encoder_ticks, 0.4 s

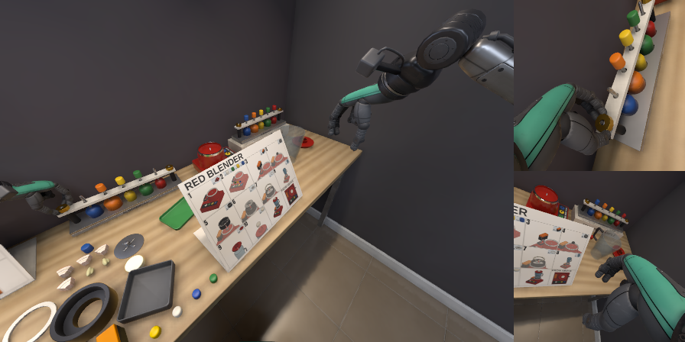R joints 85 61 -57 111 76 -84 31, 497 -217 367, -1 1 -100, 97 26 -1, 63, tips 15 7 125, 24 85 125, 6 85 125, -10 40 66, -22 39 59. L joints 39 64 -17 42 88 -61 -48, 485 665 110, 1 -1 -100, -100 8 -1, 23, tips 14 -27 124, 24 -66 125, 6 -64 125, -10 -43 56, -22 -42 51. Torso joints 323. Base. Head 0 36. Camera 111 0 571, 78 0 -63, 0 -100 0
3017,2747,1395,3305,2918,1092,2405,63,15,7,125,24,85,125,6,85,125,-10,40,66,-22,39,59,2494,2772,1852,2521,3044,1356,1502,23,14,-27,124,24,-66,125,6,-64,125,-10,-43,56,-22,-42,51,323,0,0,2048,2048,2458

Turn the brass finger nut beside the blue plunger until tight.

3017,2747,1395,3305,2919,1092,2405,63,15,7,125,24,85,125,6,85,125,-10,40,66,-21,39,59,2381,2828,1854,2657,3003,1448,1756,30,15,-23,124,24,-69,125,6,-68,125,-11,-43,56,-21,-41,51,323,0,0,2048,2046,2456
